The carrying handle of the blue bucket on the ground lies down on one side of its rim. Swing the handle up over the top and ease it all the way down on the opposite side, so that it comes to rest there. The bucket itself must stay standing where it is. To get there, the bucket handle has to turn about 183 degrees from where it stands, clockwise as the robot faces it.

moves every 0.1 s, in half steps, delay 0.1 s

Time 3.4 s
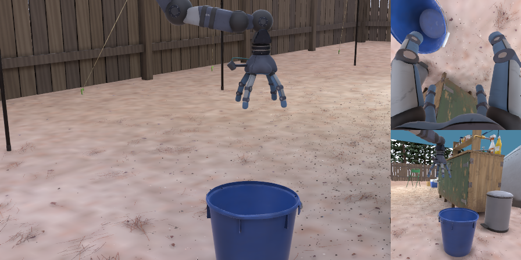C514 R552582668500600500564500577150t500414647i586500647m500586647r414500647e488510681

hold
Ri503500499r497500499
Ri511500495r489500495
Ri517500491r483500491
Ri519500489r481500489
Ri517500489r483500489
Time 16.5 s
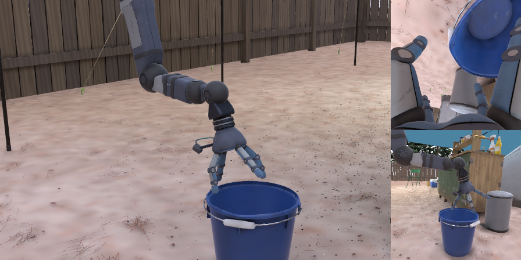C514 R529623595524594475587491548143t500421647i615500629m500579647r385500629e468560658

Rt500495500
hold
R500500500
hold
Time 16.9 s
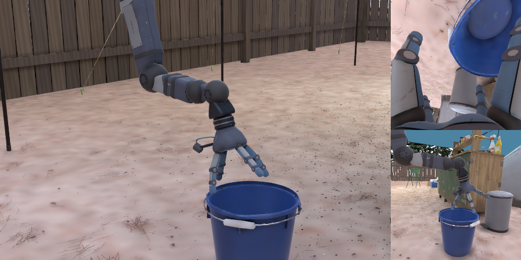C514 R529623595524594475587491548150t500414647i615500629m500587647r385500629e468560658

hold
hold
hold
hold
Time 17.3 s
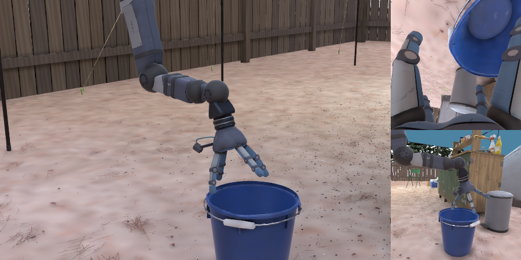C514 R529623595524594475587491548150t500413647i615500629m500586647r385500629e468560658

hold
hold
hold
hold
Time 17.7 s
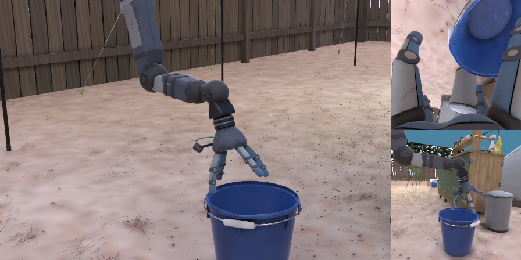C514 R529623595524594475587491548150t500413647i615500629m500586647r385500629e468560658

done
